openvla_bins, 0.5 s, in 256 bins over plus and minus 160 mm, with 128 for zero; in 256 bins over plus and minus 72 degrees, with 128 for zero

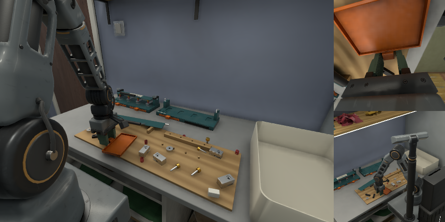R -239 113 606, -2 91 41, -30 39 -87, 33. Base. Camera 377, 1 -91 -41

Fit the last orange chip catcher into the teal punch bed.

128 128 128 128 128 128 41 128 128 128
